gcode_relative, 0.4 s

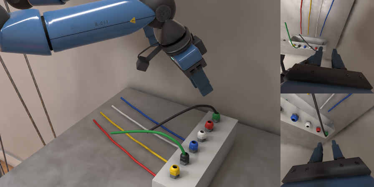R 556 112 188, 44 30 -85, -56 83 0, 32. L 421 227 245, 42 -14 -90, 32 95 0, 32. Base. Camera 615 -565 549, -26 83 -50, 95 30 0

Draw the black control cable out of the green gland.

T1 G91 G1 X22.6 Y11.5 Z-39.7 A-0.1 B0.0 C1.6 S31.9
